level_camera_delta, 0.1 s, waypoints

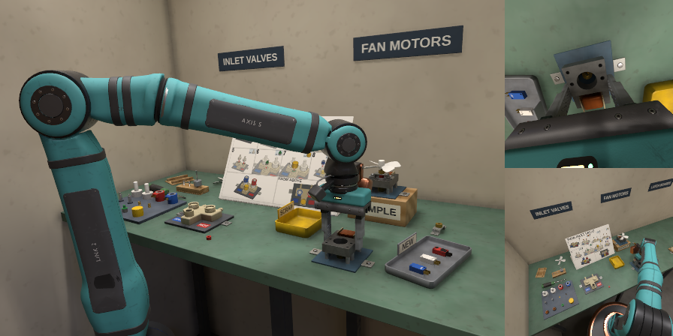R 175 373 781, 0 100 0, -81 0 58, 62. Camera 411, -2 24 97, 100 7 0

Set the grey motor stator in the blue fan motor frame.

R500501500500500500518
